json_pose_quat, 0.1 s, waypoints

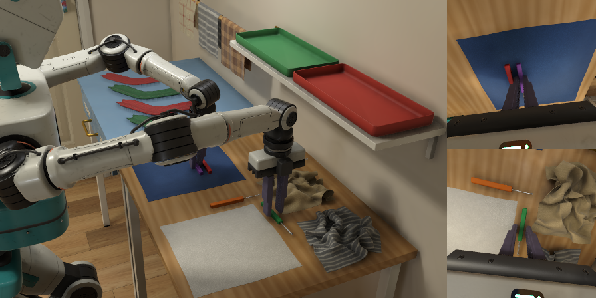R 606 -259 805, 0 0 -100, 100 4 0, 23. L 508 29 797, 0 31 -95, -100 0 0, 10. Base. Camera 96 -1138 1554, 34 80 -50, 92 -39 0
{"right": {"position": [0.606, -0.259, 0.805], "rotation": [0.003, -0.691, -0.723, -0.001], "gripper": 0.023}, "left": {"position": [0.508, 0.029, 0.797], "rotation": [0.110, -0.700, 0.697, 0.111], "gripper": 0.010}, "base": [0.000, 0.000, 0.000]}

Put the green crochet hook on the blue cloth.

{"left": {"position": [0.508, 0.029, 0.798], "rotation": [0.111, -0.697, 0.699, 0.110], "gripper": 0.016}}
